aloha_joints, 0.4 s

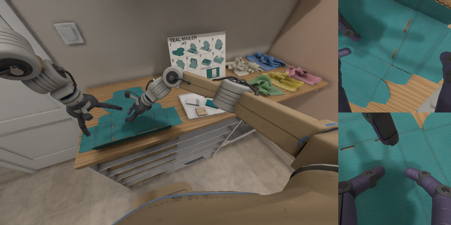R joints 73 7 -69 69 -56 -8 154, 494 72 49, 20 68 -71, 96 -28 0, 27, tips 0 -22 145, 0 22 146. L joints 114 23 -111 93 -66 18 99, 452 166 93, 9 -17 -98, -46 87 -19, 126, tips 0 75 146, 0 -86 141. Torso joints 466. Base. Camera 100 -21 482, 63 -19 -76, -28 -96 0
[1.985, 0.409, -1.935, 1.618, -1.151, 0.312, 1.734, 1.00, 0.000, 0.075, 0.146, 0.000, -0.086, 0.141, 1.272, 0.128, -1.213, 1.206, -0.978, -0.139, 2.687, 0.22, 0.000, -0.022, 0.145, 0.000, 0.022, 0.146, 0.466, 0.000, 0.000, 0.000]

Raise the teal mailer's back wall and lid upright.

[1.801, 0.603, -1.840, 1.320, -1.126, 0.636, 1.899, 1.00, 0.000, 0.074, 0.146, 0.000, -0.075, 0.147, 1.230, 0.258, -1.131, 1.416, -1.008, -0.056, 2.675, 0.23, 0.000, -0.023, 0.146, 0.000, 0.022, 0.147, 0.466, 0.000, 0.000, 0.000]
